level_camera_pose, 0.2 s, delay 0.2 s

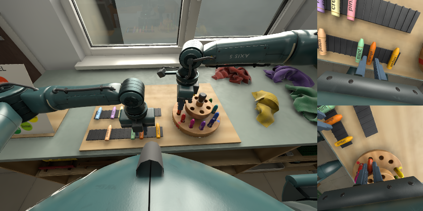R 89 362 320, -1 100 0, 11 0 99, 14. L -69 421 231, 0 100 0, 100 0 7, 21. Base. Head -3 49. Camera 466, 0 75 66, 100 0 0
R522590330499600500511500599014 L483605308500600500600500507021 B500500500 E500500

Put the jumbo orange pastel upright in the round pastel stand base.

R522596330499600500511500599009 L483608308500600500600500507010
